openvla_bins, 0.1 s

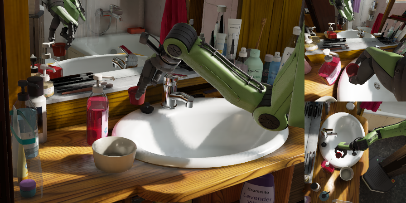R -36 -30 1380, -46 83 32, 0 -36 93, 26, tips 15 18 124, 15 73 125, 6 45 63, -10 43 56. Camera 1477, 5 -93 -37

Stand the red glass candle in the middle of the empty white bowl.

122 139 115 126 116 124 29 128 128 128 128 128 128 128 128 128 128 128 128
